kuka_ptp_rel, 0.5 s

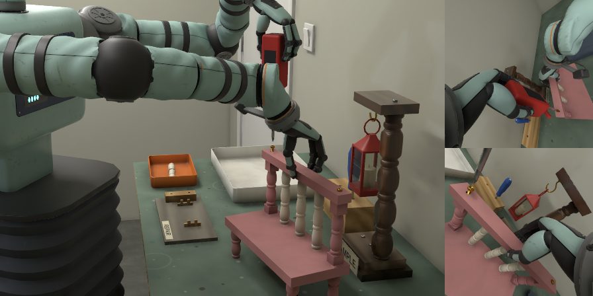R joints 94 15 -87 66 89 -52 47, 539 136 1042, 3 -1 -100, 70 71 1, 22, tips 13 21 104, 18 56 105, 4 56 105. L joints 63 59 -18 116 117 -131 87, 458 223 1247, 1 3 -100, -97 25 0, 36, tips 13 -11 105, 18 -60 105, 4 -60 105. Torso joints 342. Base. Camera 753 -907 1415, -32 90 -30, 94 34 0

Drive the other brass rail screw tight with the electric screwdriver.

R: GRIP(7.1)
L: PTP_REL {A1 0.17, A2 -0.27, A3 -1.32, A4 0.29, A5 -0.56, A6 -0.12, A7 0.43}
L: GRIP(21.2)
L: SET_thumb({thumb_x -1.8, thumb_y -0.1, thumb_z 0.0})
